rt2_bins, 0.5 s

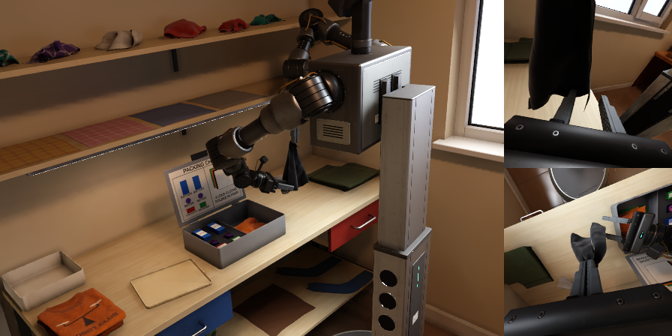R 404 -119 1133, 8 -2 -100, 22 98 0, 2. L 396 -53 956, -51 -77 -37, -83 55 -1, 40. Base. Camera -684 1385 1746, 62 -70 -36, -77 -64 -7

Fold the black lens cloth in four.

0 128 128 128 128 128 128 250 127 125 127 128 128 126 186 128 128 128
